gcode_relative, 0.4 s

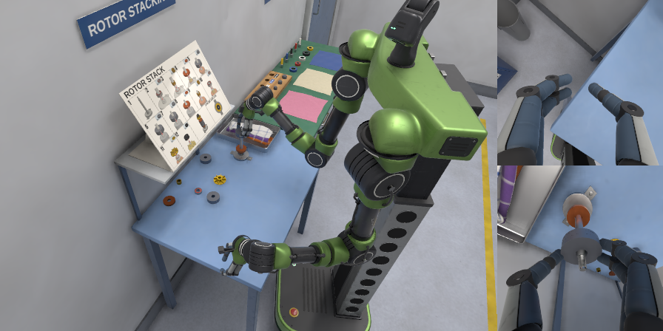R 492 -411 164, 28 17 -95, -45 89 3, 48, tips 0 -32 144, 12 35 147, -12 32 146. L 464 262 107, 47 0 -88, 23 -97 12, 24, tips 0 21 146, 12 -20 147, -12 -20 146. Base. Camera 351 830 1153, 6 -71 -70, -99 -10 2

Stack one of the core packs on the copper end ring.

T1 G91 G1 X0.2 Y-0.5 Z-9.3 A0.0 B0.0 C0.0 S33.6
